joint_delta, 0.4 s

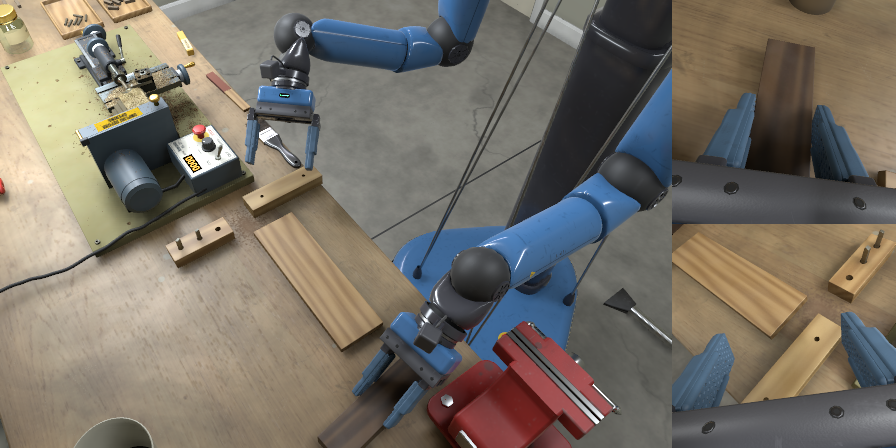R joints 17 2 108 48 -82 121, 550 -189 92, 56 60 -58, 73 -68 0, 94. L joints -1 6 92 -10 -46 -167, 654 232 31, 80 11 -59, 14 -99 0, 49. Torso joints 725. Camera 843 407 754, -35 -51 -79, -82 57 0

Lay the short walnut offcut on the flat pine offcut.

R500500501500500500500 L486497573481450514490
